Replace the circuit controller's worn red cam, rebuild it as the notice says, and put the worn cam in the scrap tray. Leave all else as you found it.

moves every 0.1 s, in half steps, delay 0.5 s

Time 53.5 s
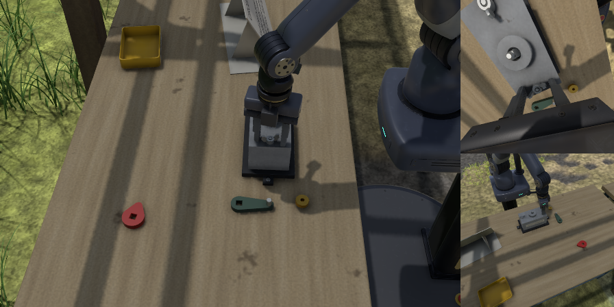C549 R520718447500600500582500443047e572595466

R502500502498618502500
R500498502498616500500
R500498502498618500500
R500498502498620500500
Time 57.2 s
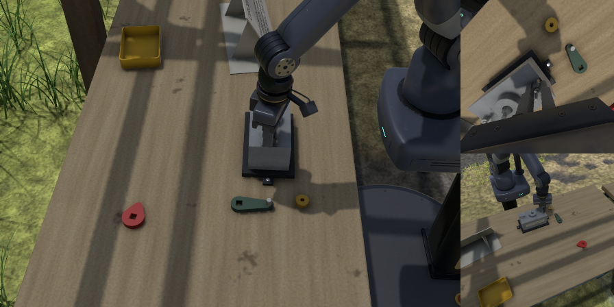C549 R519718447499600500482500402016e572595466

R504498502502382500500
R504498504502384500500
R504498504502380500500
R504498504502380502500
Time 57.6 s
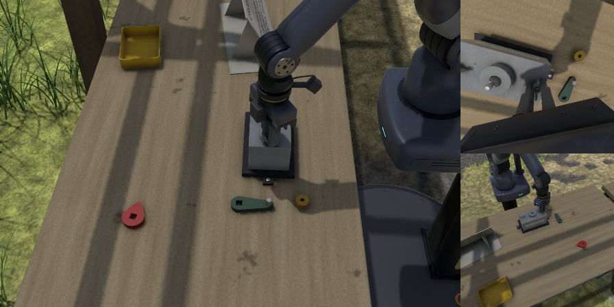C549 R519718447500600499573500432016e572595466

R502498504502380502500
R502498504502382500500
R502498504502384500500
R502498502502380502500
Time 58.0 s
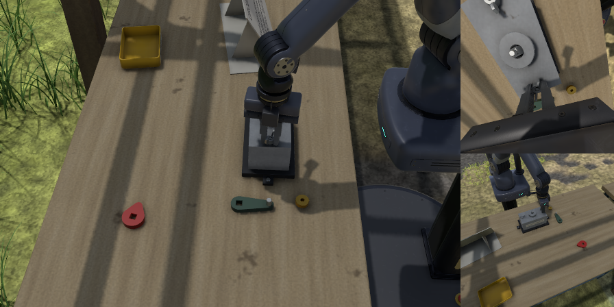C549 R519718447500600499600500502016e572595466

R502498502502384502500
R502498502502400500500
R502498502502426500500
R502498502500460500500
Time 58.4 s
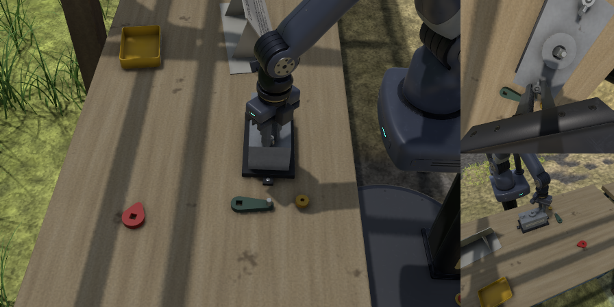C549 R520718447500600499561500579016e572595466

R502498502500486500500
hold
hold
R502498502500504500531
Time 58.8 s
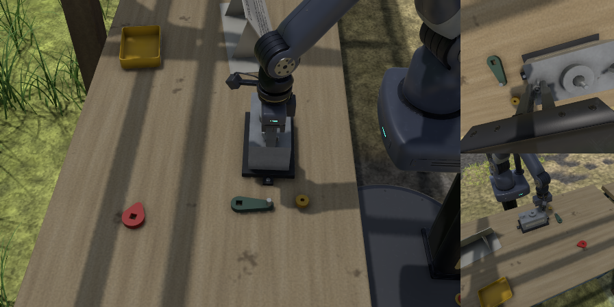C549 R520718447500600500492500600016e572595466

R502498502500510500500
R502498502500532500500
R500498502500556500500
R500498502500584500500
R502498502498608500500
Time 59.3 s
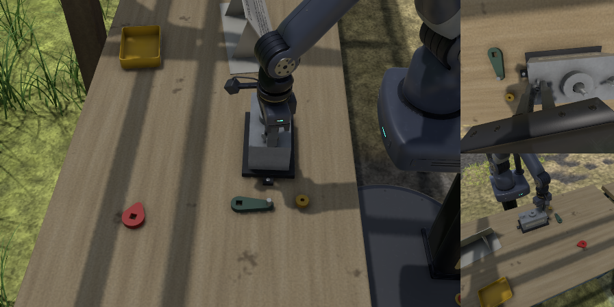C549 R520718447500600500486500599016e572595466

R502500500498616502500
R500500502500620500500
R500498502500618500500
R500498502498620500500
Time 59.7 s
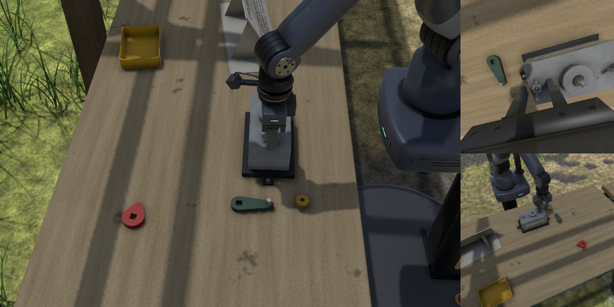C549 R520717447500600500528500596047e572595466

R502498500498616500500
R502500502500618500500
R502500502500618500500
R502498502498620500500
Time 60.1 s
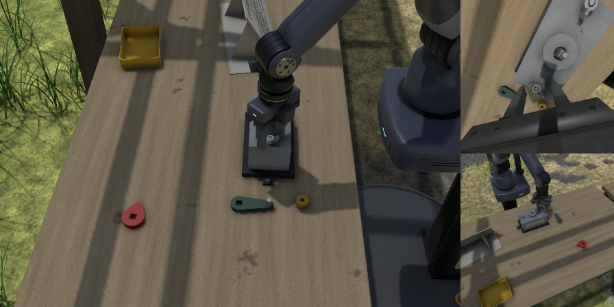C549 R520717447500600500587500549047e572595466

R500498502498618500500
R500500502498618500500
R502500500500618500500
R502498502500618500500
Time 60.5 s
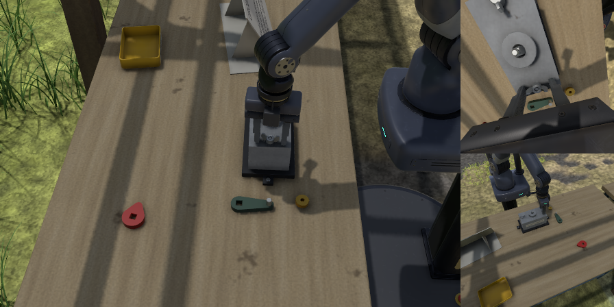C549 R520717447500600500593500463047e572595466

R500498502498618502500
R502498502498616502500
R502498502498618500500
R500500500498618500500
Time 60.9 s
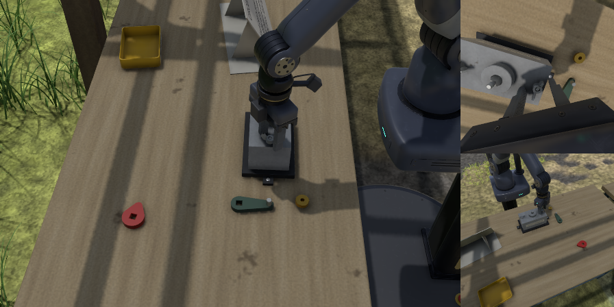C549 R520718447500600500529500404047e572595466

R500500502498620500500
R502498502500620500500
R502498502500620500500
R500500500498616500500
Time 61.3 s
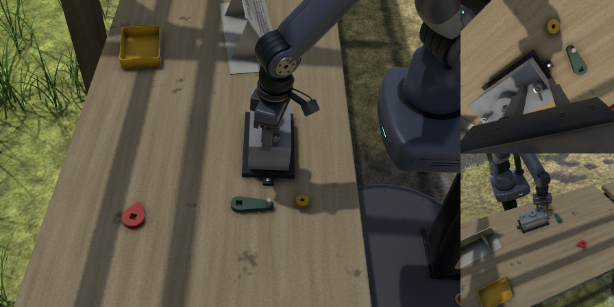C549 R520717447500600500444500417047e572595466

R500500502498618500500
R502498502498616500500
R502498502500594500500
R502498502500568500460
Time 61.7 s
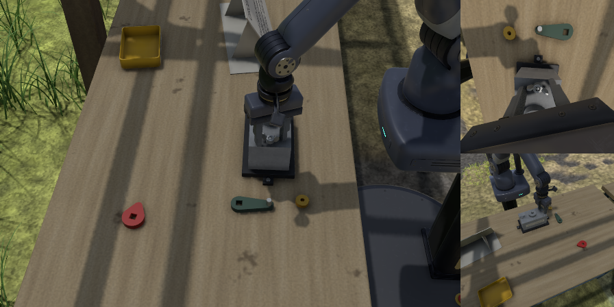C549 R520717447500600500400500503047e572595466

R502500500500538502460
R502500502500514502460
R500498502500502500463
hold
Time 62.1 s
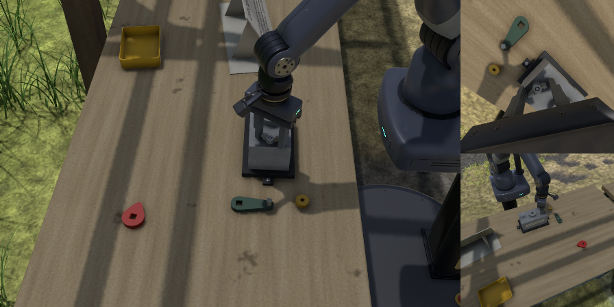C549 R520717447500600500429500571047e572595466

R500498502500498500500
hold
hold
R502500502500494500500
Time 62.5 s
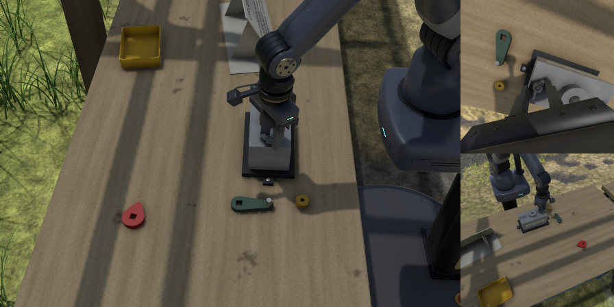C549 R520717447500600500449500586024e572595466

R502498502500470500500
R502498502500442500500
R502498502500414500500
R502498502502392500500
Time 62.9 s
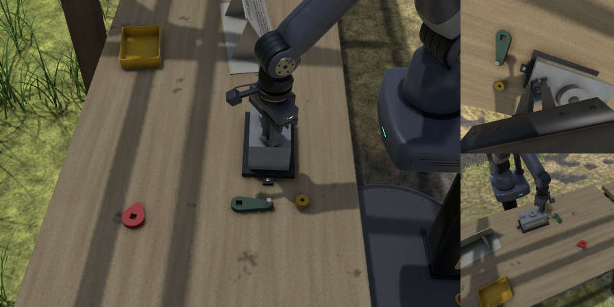C549 R520717447500600500448500586016e572595466

R502498502502382500500
R502498500500384500500
R502498500500382500500
R504498500502382500500
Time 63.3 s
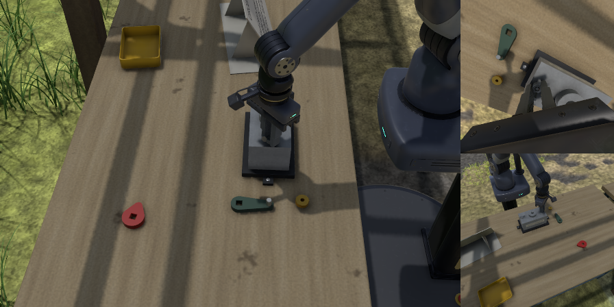C549 R519717447500600500425500566016e572595466

R504498502502384500500
R504498502500382498500
R504498502500384498500
R504498502502382500500
